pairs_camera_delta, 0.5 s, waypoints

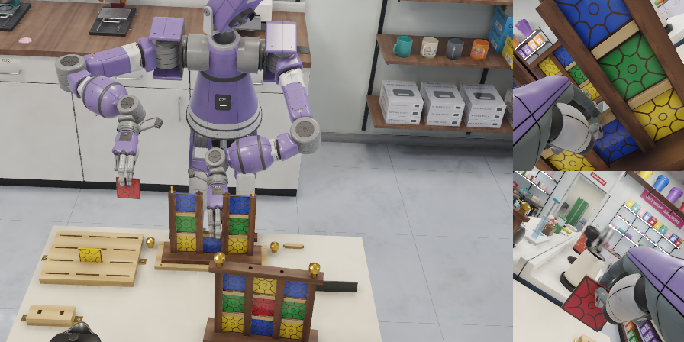R -357 26 1790, -4 99 10, 2 10 -99, 0, tips 21 65 112, 21 77 126, 3 76 126, -10 38 59. L -130 180 1933, -1 98 18, -10 -18 98, 12, tips 20 -64 112, 21 -85 125, 4 -97 125, -10 -38 59. Base. Camera 1367, 5 -81 -58

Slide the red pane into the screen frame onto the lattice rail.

R: position x=+0 y=+1 z=+0 rotation rx=+0.1 ry=+0.0 rz=+0.0 thumb thumb_x=+1 thumb_y=+4 thumb_z=-2 index index_x=+0 index_y=-7 index_z=-1 middle middle_x=+0 middle_y=-4 middle_z=-1 ring ring_x=+0 ring_y=+0 ring_z=+0 | L: position x=+0 y=+0 z=+0 grip=+12 thumb thumb_x=-1 thumb_y=+5 thumb_z=+4 index index_x=+0 index_y=-15 index_z=-1 middle middle_x=+0 middle_y=+0 middle_z=+0 ring ring_x=+0 ring_y=+0 ring_z=+0 | base forward=+1 left=+0 turn_left=+0.0
